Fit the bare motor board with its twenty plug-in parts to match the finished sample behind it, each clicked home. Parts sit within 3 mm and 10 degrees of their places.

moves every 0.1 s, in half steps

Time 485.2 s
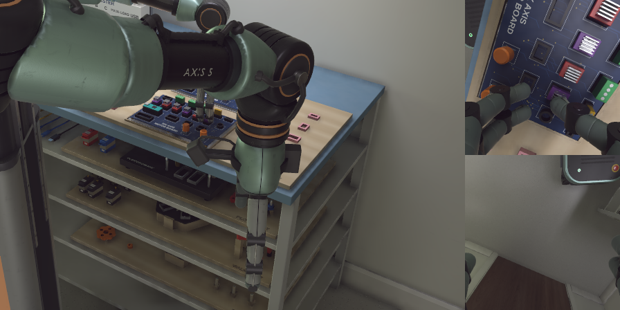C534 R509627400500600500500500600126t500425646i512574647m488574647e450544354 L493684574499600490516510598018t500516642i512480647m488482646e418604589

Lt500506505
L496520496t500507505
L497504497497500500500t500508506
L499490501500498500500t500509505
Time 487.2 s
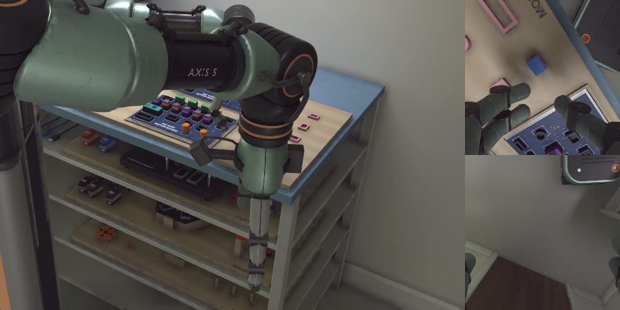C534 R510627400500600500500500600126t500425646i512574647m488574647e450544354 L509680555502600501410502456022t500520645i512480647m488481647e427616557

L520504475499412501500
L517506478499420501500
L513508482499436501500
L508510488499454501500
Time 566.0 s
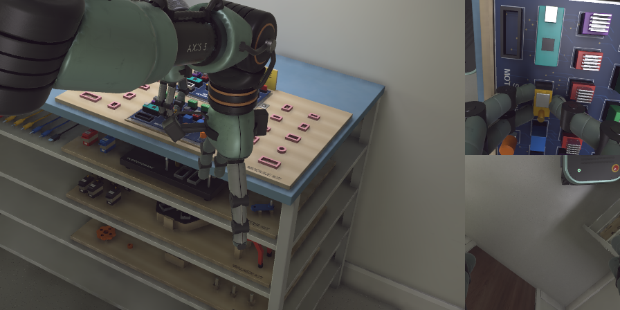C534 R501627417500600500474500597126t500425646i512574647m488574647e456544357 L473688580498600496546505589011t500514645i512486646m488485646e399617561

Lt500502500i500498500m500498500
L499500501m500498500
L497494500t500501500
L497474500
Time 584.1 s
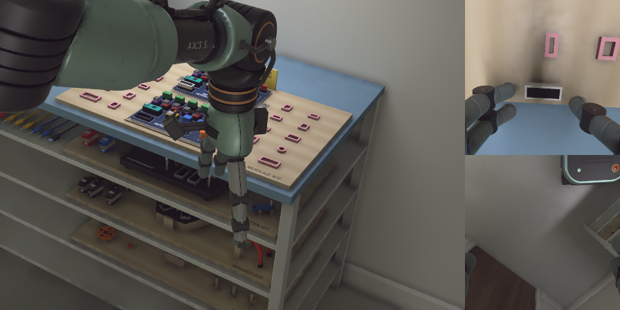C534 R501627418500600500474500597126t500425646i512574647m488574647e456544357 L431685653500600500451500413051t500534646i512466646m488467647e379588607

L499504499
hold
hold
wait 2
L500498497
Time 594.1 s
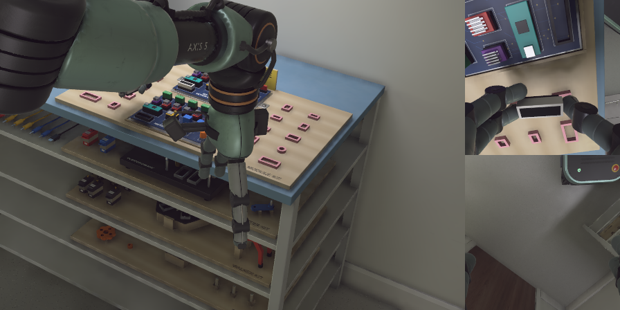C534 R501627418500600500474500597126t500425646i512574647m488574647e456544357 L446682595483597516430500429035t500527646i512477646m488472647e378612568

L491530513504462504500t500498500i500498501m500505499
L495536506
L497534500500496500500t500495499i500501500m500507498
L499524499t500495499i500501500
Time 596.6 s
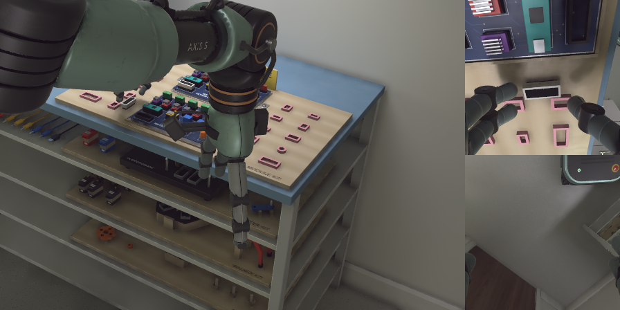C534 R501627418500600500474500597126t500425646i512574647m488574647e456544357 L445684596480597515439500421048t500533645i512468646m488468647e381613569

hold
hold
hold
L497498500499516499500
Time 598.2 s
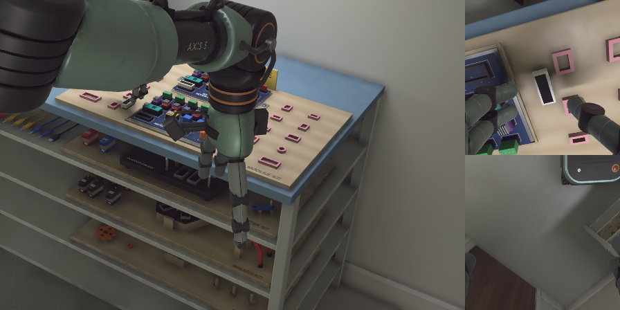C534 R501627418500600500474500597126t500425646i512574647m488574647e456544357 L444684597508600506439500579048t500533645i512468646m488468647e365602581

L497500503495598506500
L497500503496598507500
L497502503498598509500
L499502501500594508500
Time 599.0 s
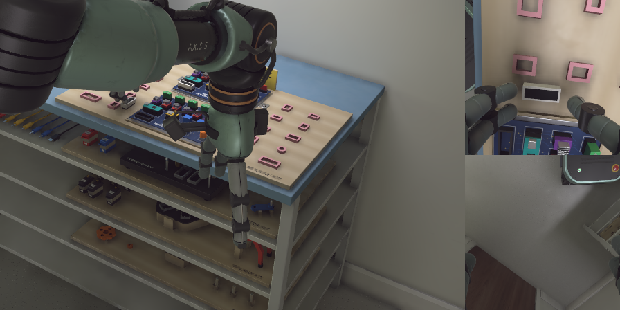C534 R501627418500600500474500597126t500425646i512574647m488574647e456544357 L444686597500600500546500589048t500533645i512468646m488468647e369603583

hold
hold
hold
L496506499
L496512499500500500500
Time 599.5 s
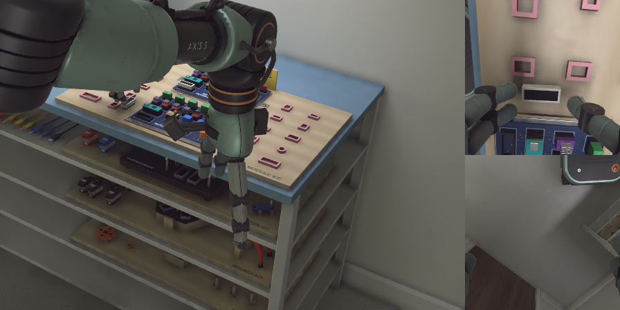C534 R501627418500600500474500597126t500425646i512574647m488574647e456544357 L444686597500600500547500588048t500533645i512468646m488468647e369604582

L496518499
L499516499
L497514500
L500510500
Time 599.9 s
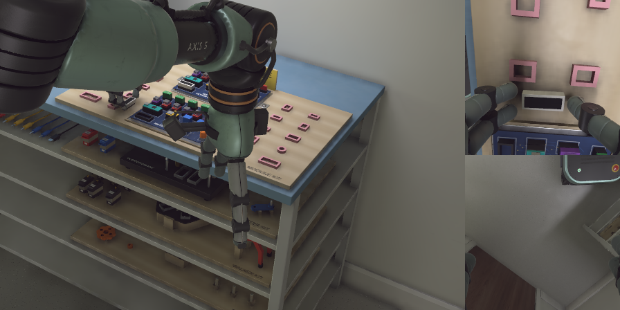C534 R501627418500600500474500597126t500425646i512574647m488574647e456544357 L443690597500600500547500588048t500533645i512468646m488468647e370605580

hold
hold
hold
Lt500495500i500504500m500505500
L499500501500502500500
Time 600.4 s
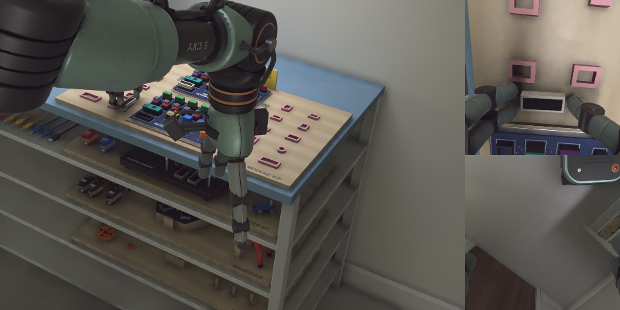C534 R501627418500600500474500597126t500425646i512574647m488574647e456544357 L444690597500600500547500588046t500532645i512469646m488468647e371606579

Lt500495500i500504500m500505500
L499498501500500500500t500497500i500504500m500504500
L497498500500498500500t500491497i500506499m500507498
L497498500t500481494i500513497m500514496
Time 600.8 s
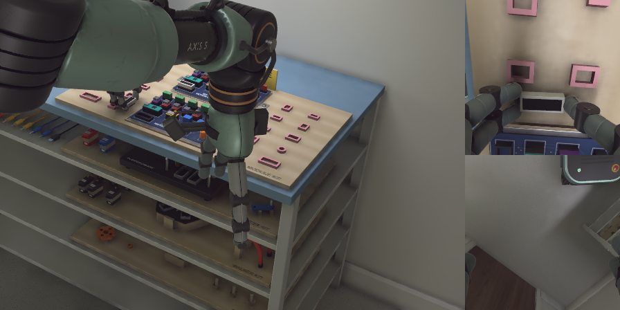C534 R501627418500600500474500597126t500425646i512574647m488574647e456544357 L444690597500600500548500588038t500528645i512473646m488473647e371606579

L497494500t500478492i500515496m500517495
L497484500t500481494i500514496m500515496
L497468500t500482494
L499454499500498500500t500484495i500513497m500514496
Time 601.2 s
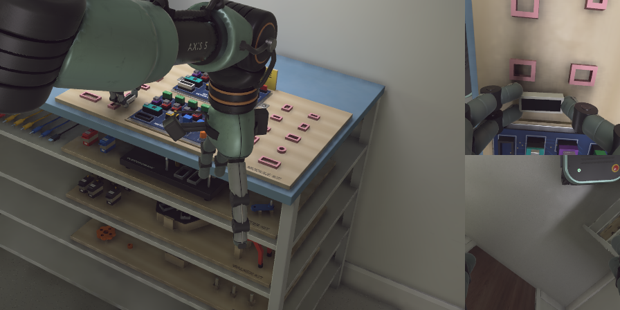C534 R501627418500600500474500597126t500425646i512574647m488574647e456544357 L444687597500600500547500588036t500526645i512473646m488473646e370604581

L503454494500484500500t500486496i500511497m500513497
L506462487500466500500m500512497
L512474478500446500500t500487496
L517484469497426500500i500510498m500511498
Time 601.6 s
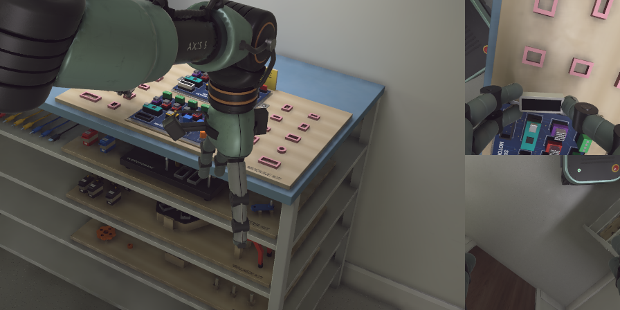C534 R501627418500600500474500597126t500425646i512574647m488574647e456544357 L445680595500600500528500596036t500526645i512473646m488473646e368603583

L521490465497414500500t500488497
L522494463499408501500i500509498
L522498463500406500500
L521500462499406499500t500488497m500510497
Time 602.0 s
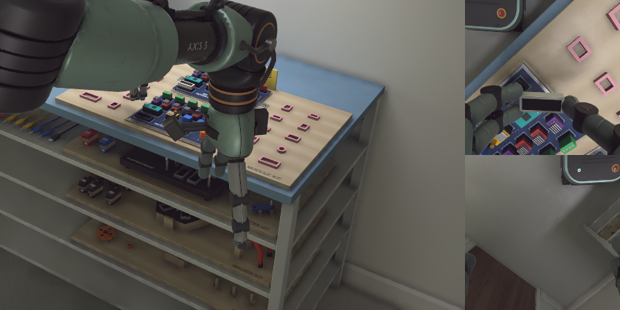C534 R501627418500600500474500597126t500425646i512574647m488574647e456544357 L450679587500600499465501594036t500527645i512473646m488473647e372608575

L519502464499410499500t500489497i500508498m500509497
L518504468500418500500t500490497
L514510472500432500500i500507498m500508498
L509514481500452500500
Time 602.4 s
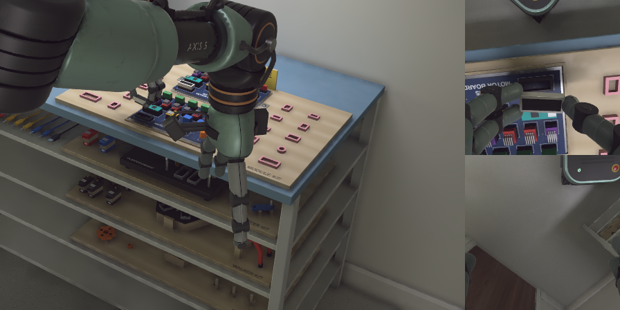C534 R501627418500600500474500597126t500425646i512574647m488574647e456544357 L454680580501600499420501559036t500527645i512473646m488473646e376612566

L505520491499474499500t500489497i500508498m500509498
L500524497
L497522500t500488497
L497514500
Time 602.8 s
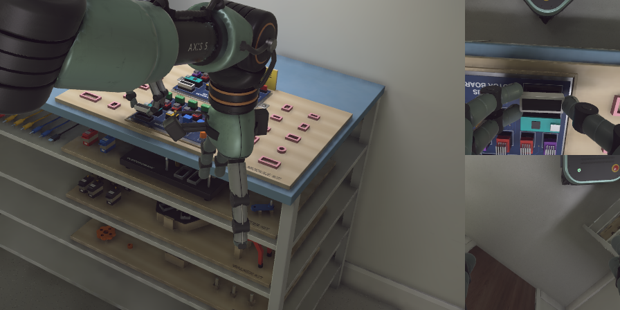C534 R501627418500600500474500597126t500425646i512574647m488574647e456544357 L455684579501600498413502550036t500527645i512473646m488473646e377613563

L499506501
hold
hold
hold
L497500503501502501500
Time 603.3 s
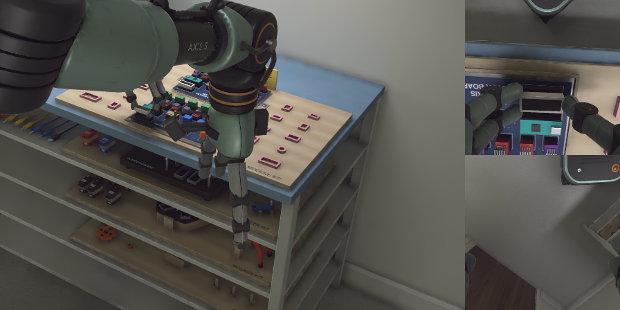C534 R501627418500600500474500597126t500425646i512574647m488574647e456544357 L455685579502600499413502550036t500527645i512473646m488473646e377613563

L497502503501504501500
L499504501
L499504501
L499504501t500489497
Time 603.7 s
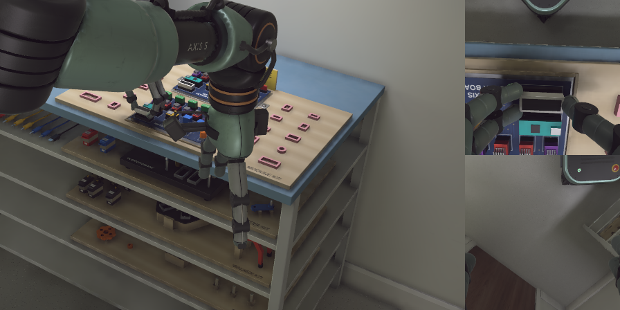C534 R501627418500600500474500597126t500425646i512574647m488574647e456544357 L455686580501600499414501551036t500527645i512473646m488473646e378614563

L499506501
L497510500
L497514500
hold
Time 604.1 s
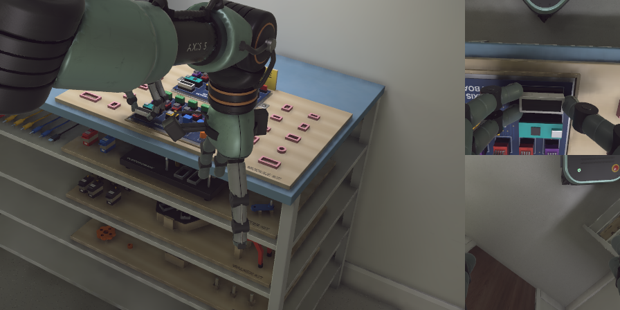C534 R501627417500600500474500597126t500425646i512574647m488574647e456544357 L455687580501600499414501552036t500527645i512473646m488473646e378614562

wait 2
L497504500t500494498i500504499m500505499
L497502500500500500500t500499500i500500501m500500501
L497502500t500501500i500498500m500498500
Lt500502500i500497500m500497500
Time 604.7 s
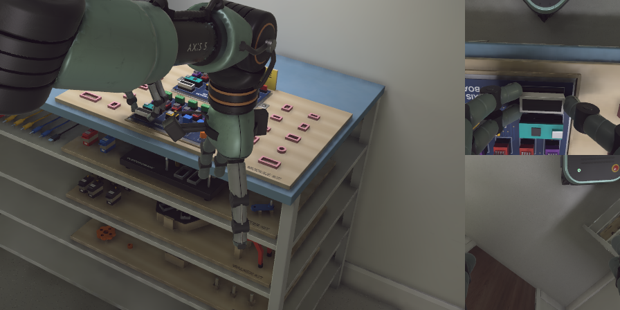C534 R501627418500600500474500597126t500425646i512574647m488574647e456544357 L455687580501600499414501552039t500528645i512472646m488472647e378614562

Lt500504500i500496500m500496500
L499496501t500504500i500496500m500496500
L499478501t500504500i500498500
L500464500499500499500i500499500
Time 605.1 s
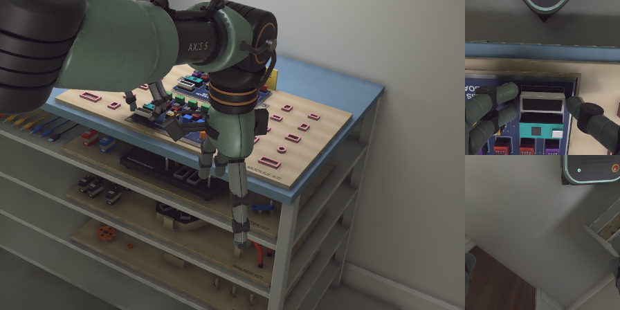C534 R501627418500600500474500597126t500425646i512574647m488574647e456544357 L455686580501600499414501551047t500532645i512469646m488468647e378614562

L514468491494500492500i500499500
L527480482491500486500
L533492478491500486500
L530500481494500489500
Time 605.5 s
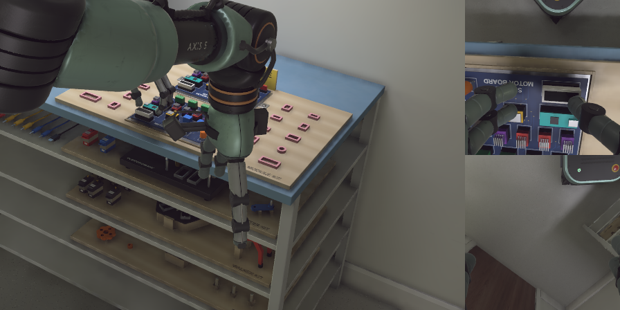C534 R501627418500600500474500597126t500425646i512574647m488574647e456544357 L460682577508600495415510551049t500533645i512468646m488468647e378614563

L516504491
L505506497
L499510501
L496514502
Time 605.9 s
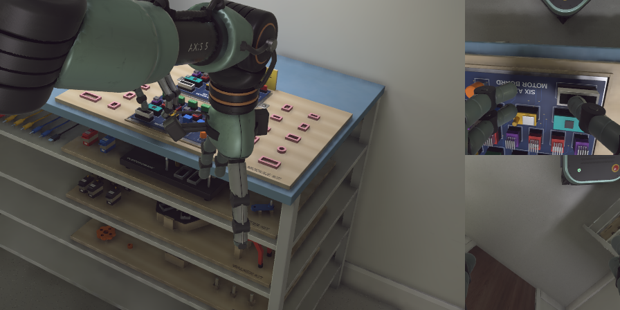C534 R501627418500600500474500597126t500425646i512574647m488574647e456544357 L463683575510599494415512551048t500533645i512468646m488468647e380614562

L493524502
L492532503t500502501
L493528505
L495524503t500505502
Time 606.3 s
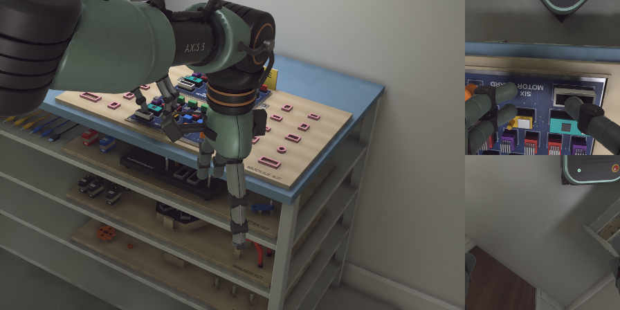C534 R500627417500600500474500597126t500425646i512574647m488574647e456544357 L462684576510599495415511551045t500530643i512468646m488468647e380614561

Lt500507503
Lt500508504
L496520502t500502503i500504500m500504500
L497504500499500499500t500492503i500511501m500512500
L501488501t500491502i500511500m500512500
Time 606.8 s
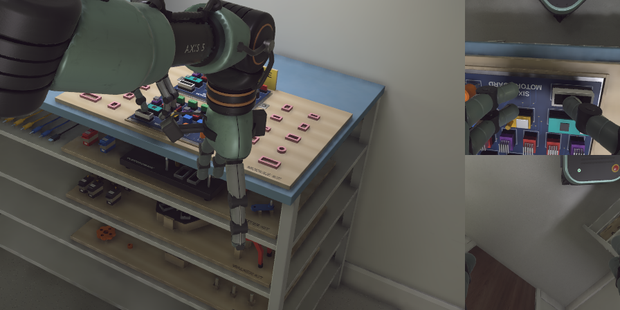C534 R500627417500600500474500597126t500425646i512574647m488574647e456544357 L461684576509600496415510551039t500527645i512471646m488471647e380615561

L520478502499500499500t500494501m500507500
L539474508t500491497i500507498m500507498
L564478509t500481492i500515495m500515495
L584486514500498497500t500497500i500501500m500502500
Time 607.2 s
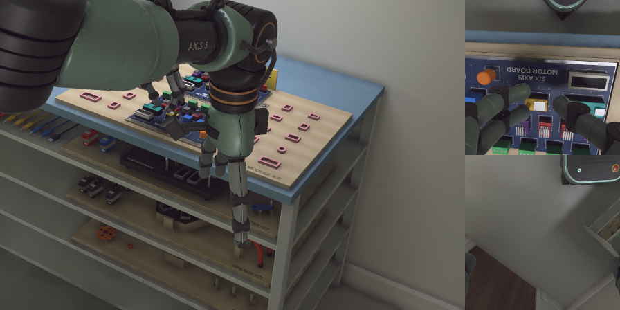C534 R501627418500600500474500597126t500425646i512574647m488574647e456544357 L469680577509599495415510551015t500515643i512483645m488483645e387616562

L601492516t500493498i500506499m500506499
L609498520499498499500t500509504i500495503m500495503
L609498520
L596498519499498499500
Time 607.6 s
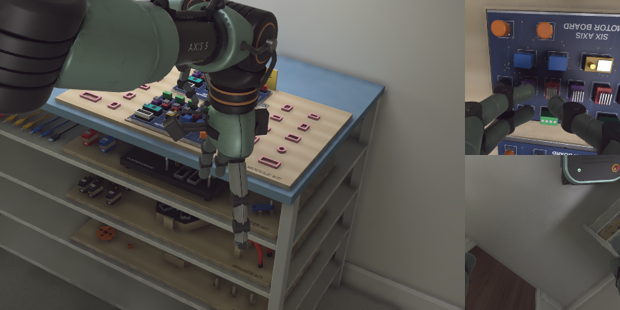C534 R501627418500600500474500597126t500425646i512574647m488574647e456544357 L491680581510599494414511550015t500516644i512483646m488484646e409616562

L574496513
L553498510
L526508504
L509518502
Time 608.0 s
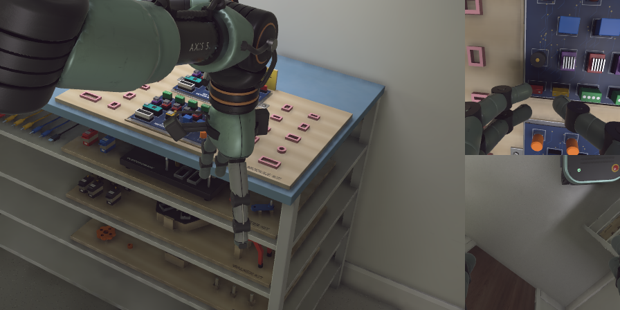C534 R501627418500600500474500597126t500425646i512574647m488574647e456544357 L503680583510599494414512550019t500519645i512482647m488482647e422613563

L497516500
hold
L499500501
hold
hold
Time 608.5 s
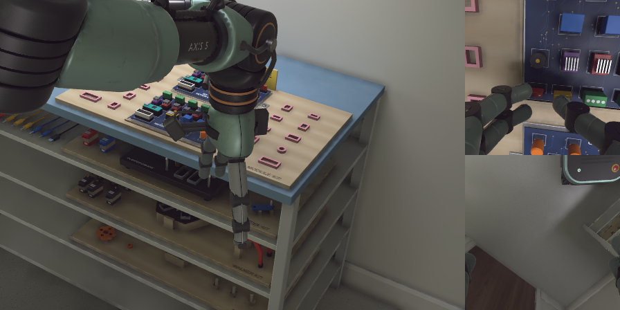C534 R501627418500600500474500597126t500425646i512574647m488574647e456544357 L503682583510599494414512550019t500519645i512482647m488482647e422613563

L497506500
L497514500
L495524503
L490528505t500502501
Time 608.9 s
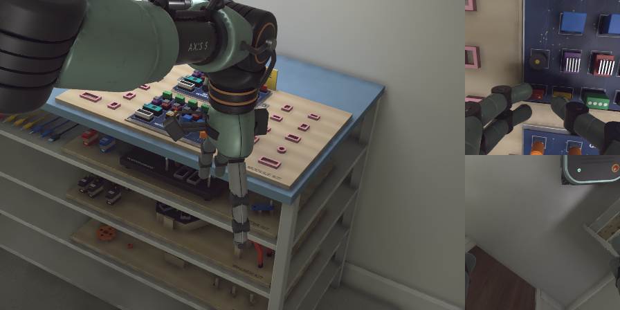C534 R501627418500600500474500597126t500425646i512574647m488574647e456544357 L503684583511599494414512550017t500516644i512482647m488482647e423613563

L490528505499500499500t500504502
Lt500508504
Lt500511506
Lt500514507
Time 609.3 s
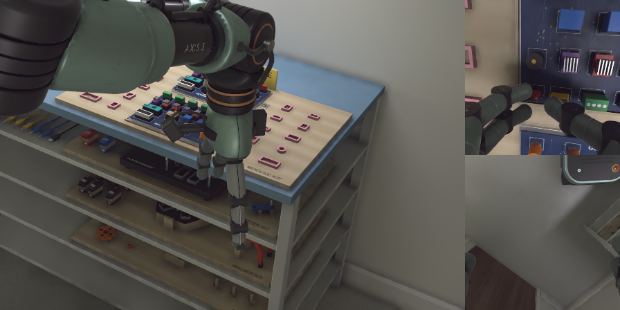C534 R500627417500600500474500597126t500425646i512574647m488574647e456544357 L503685583511599494414513550011t500510641i512482647m488482647e422613563

L494520500t500516507
Lt500518507
L493516502t500526507i500494500m500494500
L493500502500500500500t500536505i500488500m500487500
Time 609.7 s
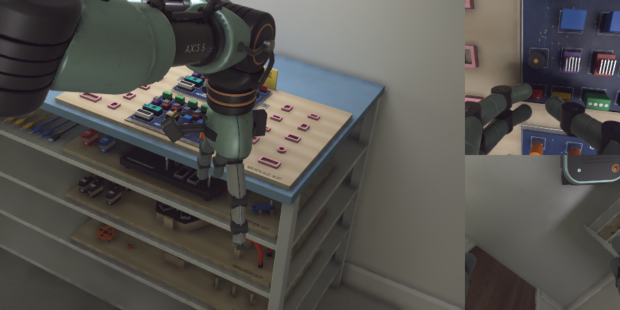C534 R500627417500600500474500597126t500425646i512574647m488574647e456544357 L504684583512599494414513550014t500512643i512481647m488481647e423613563

L487486499t500539504
L470480492501500501500t500535501i500492500
L451474480501500501500t500509499
L422472465502500504500t500497499
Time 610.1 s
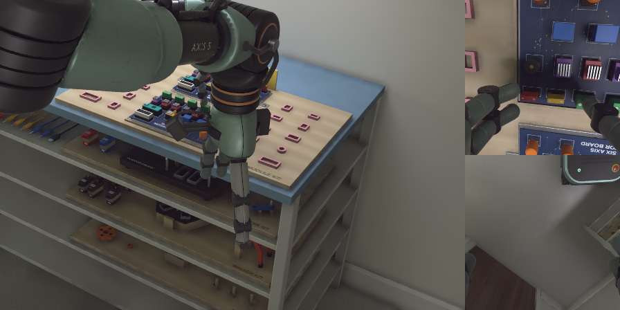C534 R501627418500600500474500597126t500425646i512574647m488574647e456544357 L499681581511599495414511550063t500550646i512470647m488470647e416615562

L408468453503500505500t500485500
L395462446503500508500t500486500
L394456445502500507500t500490499
L392452446502500507500
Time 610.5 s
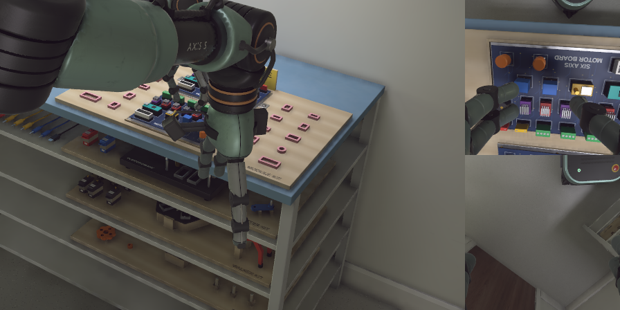C534 R501627418500600500474500597126t500425646i512574647m488574647e456544357 L479673571507600497414507550047t500534646i512470647m488470647e399618553

L394452448503500508500
L400458450503500508500t500499500
L411464455502500507500
L430474464502500507500
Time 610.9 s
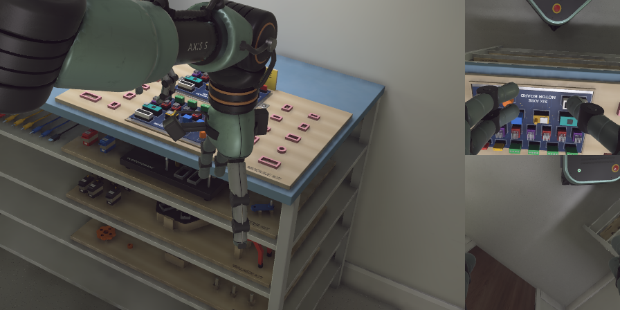C534 R501627418500600500474500597126t500425646i512574647m488574647e456544357 L459664560502600499413502550045t500532645i512469647m488470647e382616539

L453484477
L477494490
hold
hold
